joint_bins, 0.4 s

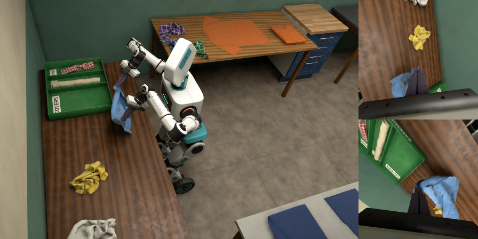R joints 118 44 -71 120 94 -103 38, 433 -157 310, 57 4 -82, -52 79 -33, 1. L joints 131 40 -91 113 97 -91 -20, 464 140 304, 55 -1 -84, 84 -5 55, 2. Torso joints 264. Base. Camera 686 1254 1606, -31 -59 -74, -93 34 12

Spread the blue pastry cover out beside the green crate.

152 118 122 109 122 127 137 0 146 130 137 122 123 121 125 0 127 128 128 128
